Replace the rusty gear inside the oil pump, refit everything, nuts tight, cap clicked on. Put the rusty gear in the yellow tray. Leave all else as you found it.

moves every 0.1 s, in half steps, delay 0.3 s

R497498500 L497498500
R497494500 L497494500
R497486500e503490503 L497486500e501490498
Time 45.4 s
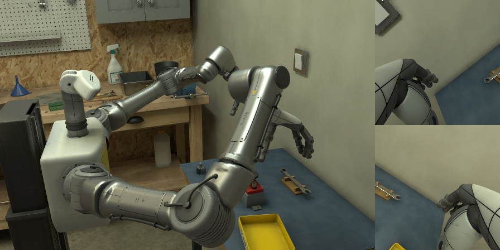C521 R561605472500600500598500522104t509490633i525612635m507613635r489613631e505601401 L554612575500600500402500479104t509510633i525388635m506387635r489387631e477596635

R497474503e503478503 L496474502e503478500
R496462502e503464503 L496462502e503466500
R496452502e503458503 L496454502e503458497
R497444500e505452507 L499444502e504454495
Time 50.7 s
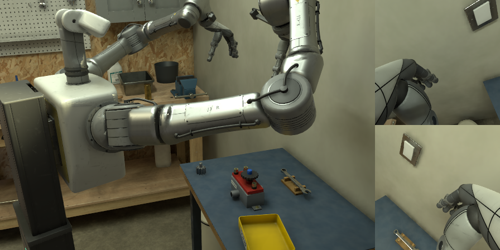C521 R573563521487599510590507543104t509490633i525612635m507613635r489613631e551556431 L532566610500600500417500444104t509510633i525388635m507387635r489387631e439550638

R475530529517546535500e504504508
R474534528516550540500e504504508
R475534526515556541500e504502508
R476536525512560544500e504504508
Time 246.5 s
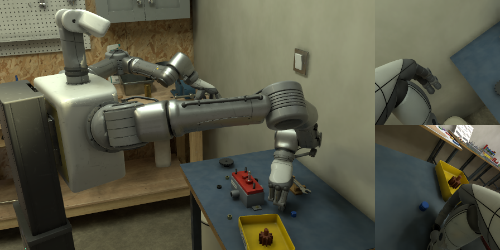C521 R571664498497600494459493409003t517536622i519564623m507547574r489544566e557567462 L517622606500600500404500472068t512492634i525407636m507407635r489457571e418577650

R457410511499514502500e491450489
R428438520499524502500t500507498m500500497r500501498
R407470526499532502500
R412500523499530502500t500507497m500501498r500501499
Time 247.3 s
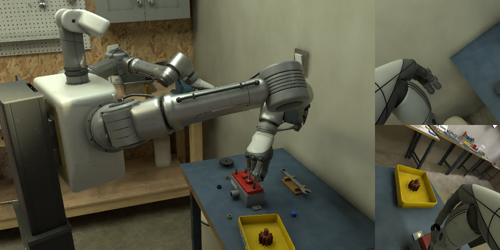C521 R550644504496600494439493421003t517537621i519564623m507548568r489546561e555555458 L517622606500600500404500472068t512492634i525407636m507407635r489457571e418577650

R498526499t500507498
R498514499t500507498
Rt500507498
R497498497501500498500t500507498
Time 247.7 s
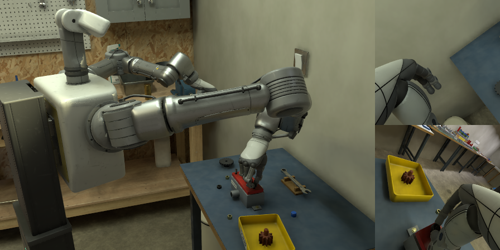C521 R548650505495600494437492422003t517537622i519564623m507548568r489546560e556559459 L517622606500600500404500472068t512492634i525407636m507407635r489457571e418577650

Rt500507498
Rt500507498
Rt500506498i501495498
Rt500502499i500498499
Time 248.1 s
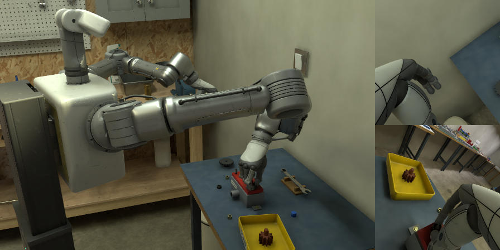C521 R548651505496600495437493422003t517537622i519564623m507548568r489546560e556559459 L517622606500600500404500472068t512492634i525407636m507407635r489457571e418577650

Rt500499500i500501500
hold
Rt500499500i500501500
Rt500499500i500501500
R497498500t500497500i500503500
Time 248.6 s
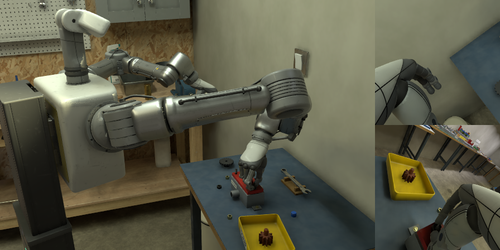C521 R548651505496600495437493422005t517535622i519565624m507548568r489546560e556559459 L517622606500600500404500472068t512492634i525407636m507407635r489457571e418577650

R497488500t499496500i499503500
R497474500t499498500i499503500m500499502r500499502
R497448500i500502500m500499506r500498505
R493430505m500498508r500499506e491460498
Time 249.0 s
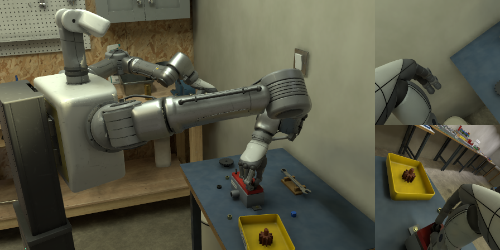C521 R548650505496600495437493422010t517532622i518568624m507548568r489546560e556559459 L517622606500600500404500472068t512492634i525407636m507407635r489457571e418577650

R475432523500496500500i500501500m500499508r500499506
R453448546500488500500m499500506r500499506
R434472565499484502500
R428490573499482502500m500501502
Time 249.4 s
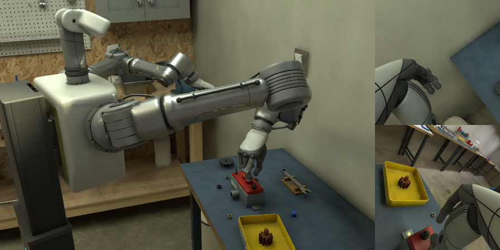C521 R547640506496600495438494422010t517531622i518570624m507546575r489545566e555554457 L517622605500600500404500472068t512492634i525407636m507407635r489457571e418577650

R427508574500482500500
R428520570500482500500e488514595
R438544558500486500500
R453566544502488501500
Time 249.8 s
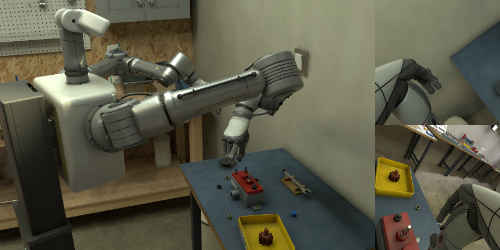C521 R534635519496600494447493415011t517531622i518570624m507547579r489544571e553551469 L517622606500600500404500472068t512492634i525407636m507407635r489457571e418577650

R472580526
R488576511
R496558502
R497536497501498498500
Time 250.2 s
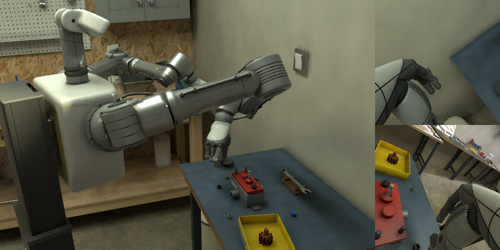C521 R523646531497600493456492411011t517531622i518570624m507547580r489544571e551556487 L516622606500600500404500472068t512492634i525407636m507407635r489457571e418577650

R497514497
hold
hold
hold
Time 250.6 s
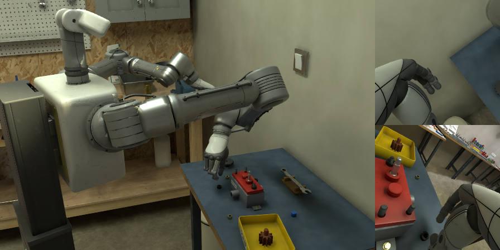C521 R522657532497600493457493410011t517531622i518570624m507547580r489544571e551565492 L517622606500600500404500472068t512492634i525407636m507407635r489457571e418577650

R500500497
hold
R500500497
R501500496
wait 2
R498498499
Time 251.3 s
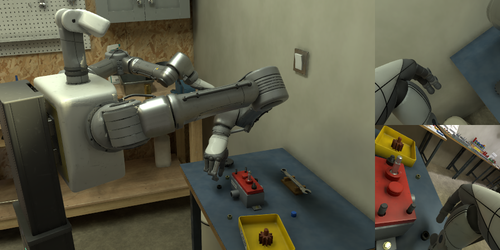C521 R522657532497600493457493410011t517531622i518570624m507547580r489544571e551565492 L517622606500600500404500472068t512492634i525407636m507407635r489457571e418577650

hold
R498504499
R500516497502502501500
R500528497
R500536497
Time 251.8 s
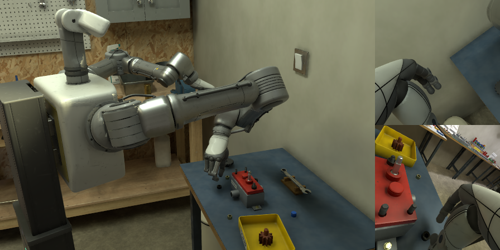C521 R522657532497600494457493410011t517531622i518570624m507547580r489544571e551565492 L517622606500600500404500472068t512492634i525407636m507407635r489457571e418577650

R498536499
R498528499
R498516499t500503500i500496500
Rt501505500i501495500
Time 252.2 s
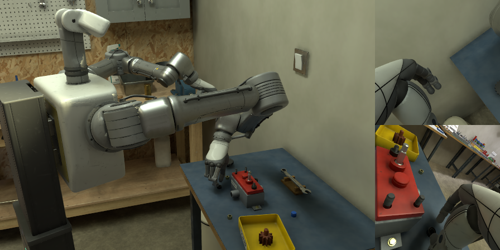C521 R522663532496600494456493410011t517531622i518570624m507547580r489544571e551569492 L517622606500600500404500472068t512492634i525407636m507407635r489457571e418577650

Ri501495500
Rt501504501i501495500
Rt501504500i500495500
Rt500502500i500498499
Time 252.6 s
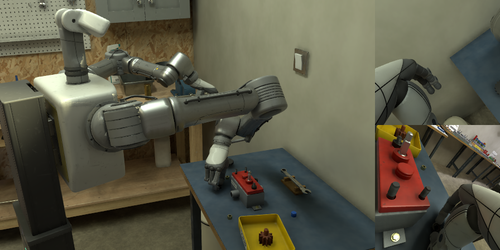C521 R522666532497600494456493410005t517535622i519566624m507547580r489544571e551572493 L517622606500600500404500472068t512492634i525407636m507407635r489457571e418577650

R500502497t500504498i500495497m500500498r500500498
Rt500507497i501493496m500500496r500500497
Rt500507498r500500497
R500494497t500507498i501493497m500500497r500500497
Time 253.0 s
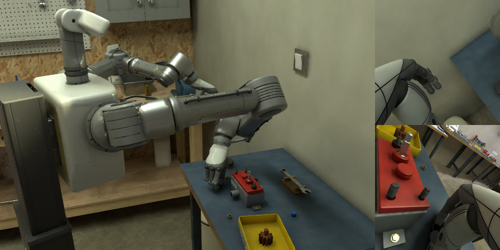C521 R522666532497600494456493410004t517536622i519565624m507547579r489544570e551572493 L517622606500600500404500472068t512492634i525407636m507407635r489457571e418577650

R498484496t500507498m500500497r500500497
R498464496t500507498m500500497r500500497e498472499
R498440499t500507498m500500497r500501497
R503418500t500507498m500500497r500501497
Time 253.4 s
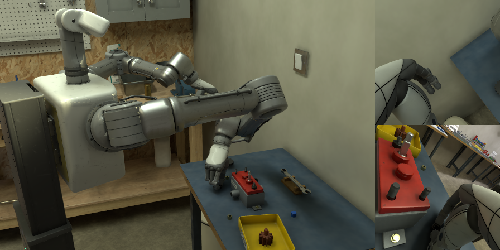C521 R522666532497600494456493410003t517537622i519564623m507547575r489544567e551572493 L517622606500600500404500472068t512492634i525407636m507407635r489457571e418577650

R505406497
R525418492t500507498m500500497r500501498
R558444487
R571478484
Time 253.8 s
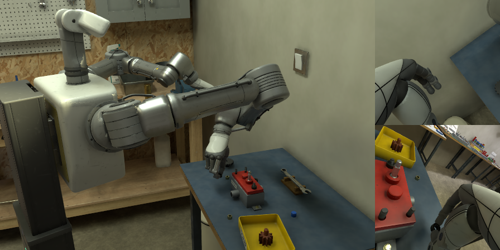C521 R523650532497600494456494410003t517537622i519564623m507547571r489545563e551560489 L517622606500600500404500472068t512492634i525407636m507407635r489457571e418577650

R558506487t500507498m500501498r500501499
R533524492
R511528496
R500526500t500507498
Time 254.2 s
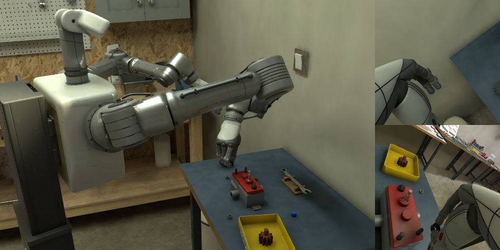C521 R535644529496600494456493410003t517537622i519564623m507548568r489546561e552557483 L517622606500600500404500472068t512492634i525407636m507407635r489457571e418577650

R498524499t500507498
R498516496t500507498
R498508496t500507498
R498500499t500507498
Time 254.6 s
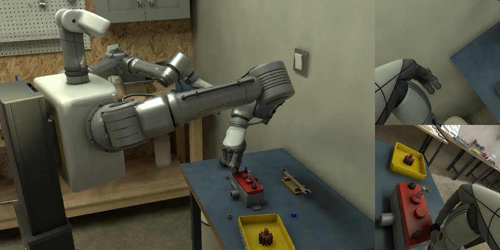C521 R536649529496600494456493410003t517537622i519564623m507548567r489546561e553560484 L517622606500600500404500472068t512492634i525407636m507407635r489457571e418577650

Rt500507498
Rt500507498
Rt500507498
Rt500507498
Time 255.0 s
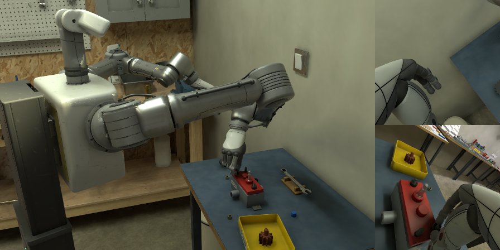C521 R536651529497600494456493410003t517537622i519564623m507548567r489546561e553561485 L517622606500600500404500472068t512492634i525407636m507407635r489457571e418577650

R498496499t500507498
Rt500507498
Rt500507498
Rt500507498
Rt500507498
Rt500506498i501495498
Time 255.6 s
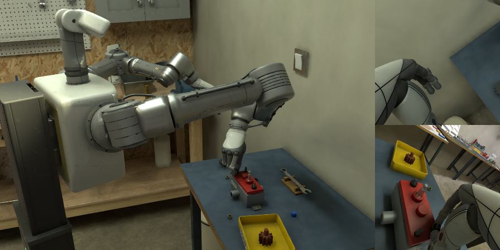C521 R536651529497600494456493410003t517537622i519564623m507548567r489546561e553561485 L517622606500600500404500472068t512492634i525407636m507407635r489457571e418577650

Rt500502499i500498499
Rt500499500i500501500
hold
Rt500499500i500501500
Rt500499500
R498498499500502500500t500497500i500503500
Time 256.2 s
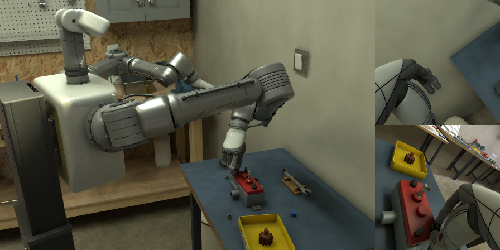C521 R536651529497600494456493410005t517535622i518565623m507548567r489546561e553561485 L517622606500600500404500472068t512492634i525407636m507407635r489457571e418577650

R498488499t500497500
R500476497500504500500i500503500m500499504r500499503
R506462502500518500500m500499506r500498506
R515458507500538500500t500499500i499501500m500500506r500497507
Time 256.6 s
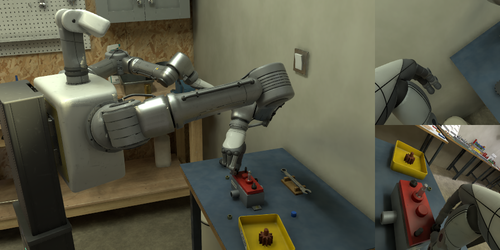C521 R536650529497600494455493411008t517533622i518567623m507548567r489546561e553561484 L517622606500600500404500472068t512492634i525407636m507407635r489457571e418577650

R527470515500562500500m500500507r500499506e507502477
R534488518500582500500m499500506r500500504e510516469
R539498520500590500500i500501500m499500505r500500503e512526461
R540502521502592501500e512526452
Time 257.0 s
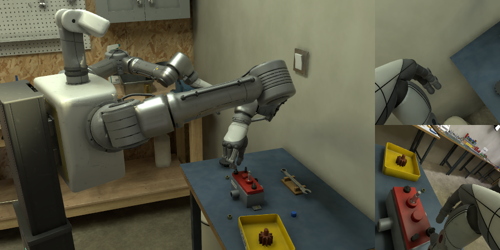C521 R538644530496600494444493418010t517532622i518569623m507547573r489544566e553559482 L517622606500600500404500472068t512492634i525407636m507407635r489457571e418577650

R537502521502592501500
R537506521500594500500
R537514521501594498500
R534526521501590498500
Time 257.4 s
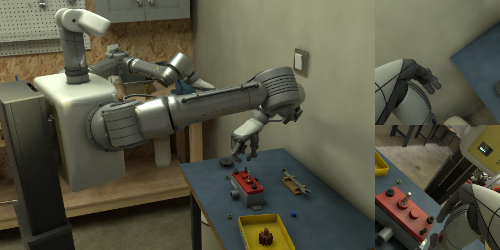C521 R546643535493600497407493465012t517531622i518571624m506547579r489543571e555562473 L517622606500600500404500472068t512492634i525407636m507407635r489457571e418577650

R528544516503574500500
R521558512503556500500
R512554508503532500500
R503538503
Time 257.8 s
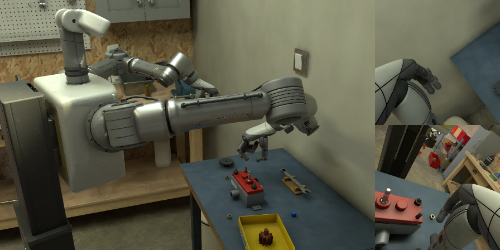C521 R554647541493600501407493536012t517531622i518571624m506547579r489543571e557567459 L517622605500600500404500472068t512492634i525407636m507407635r489457571e418577650

R497518500
hold
hold
hold
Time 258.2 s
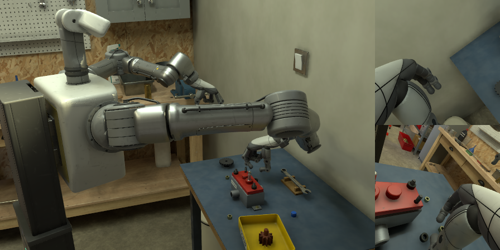C521 R557656542493600503416492553012t517531622i518571624m506547579r489543571e557572457 L517622606500600500404500472068t512492634i525407636m507407635r489457571e418577650

R497510497
R497524497500500497500
R496536499
R497540500
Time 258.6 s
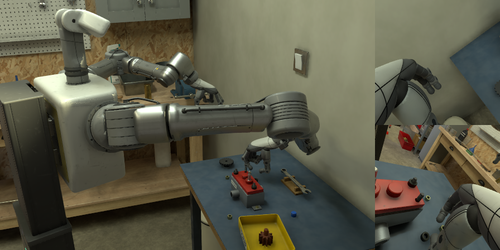C521 R557656542493600504416492553012t517531622i518571624m506547579r489543571e557572457 L517622605500600500404500472068t512492634i525407636m507407635r489457571e418577650

R498534499
R498524499t500501500i500498500
R498510499t500504500i500495500
hold
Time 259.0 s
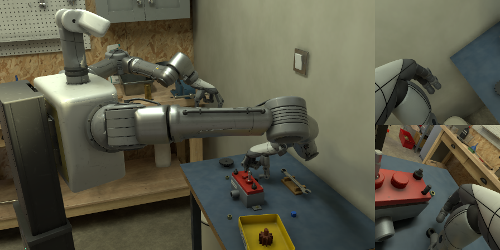C521 R556664542494600504416493553012t517531622i518571624m506547579r489543571e557577458 L517622606500600500404500472068t512492634i525407636m507407635r489457571e418577650

Rt501504501i501495500
Rt501504501i501495500
Rt501504501i501495500
Rt500501500i500499499
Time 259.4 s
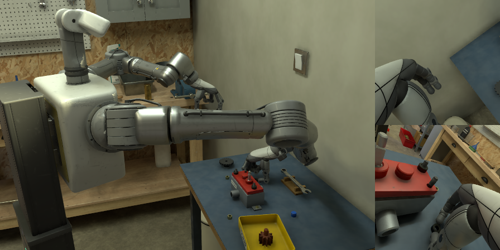C521 R556666542494600504416493553007t517534622i518567624m506547579r489543571e557578459 L517622605500600500404500472068t512492634i525407636m507407635r489457571e418577650

Rt500503499i500496498m500500499r500500499
Rt501506497i501493496m500500496r500500497
R496500499t500507498i501492497
R496490499t500507498m500500497r500500497e499490507
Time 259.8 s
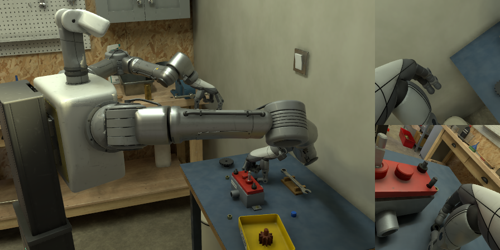C521 R556666542495600504416493553004t517536623i519565624m506547579r489543571e557578459 L517622606500600500404500472068t512492634i525407636m507407635r489457571e418577650

R497476500t500507498m500500497r500500497e500482506
R498450499t500507498m500500497r500500497
R497428497t500507498m500500497r500500497
R495408496t500507498m500500497r500501497
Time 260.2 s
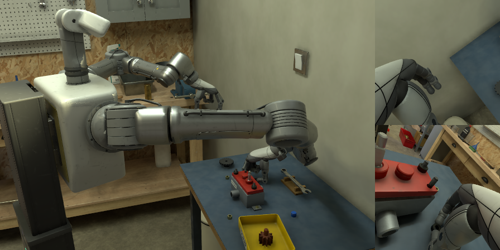C521 R556666542494600504416493553003t517537622i519564623m506547576r489543568e557577459 L517622606500600500404500472068t512492634i525407636m507407635r489457571e418577650

R486408488
R466430469t500507498m500500497r500501497
R448460450
R449494452t500507498m500501498r500501498
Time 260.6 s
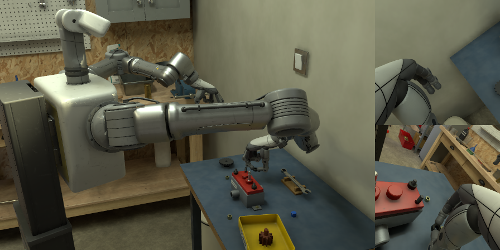C521 R556653542495600504416493553003t517537622i519564624m507547572r489544564e557569456 L517622606500600500404500472068t512492634i525407636m507407635r489457571e418577650

R463516466
R482528484
R494530495
R498526499
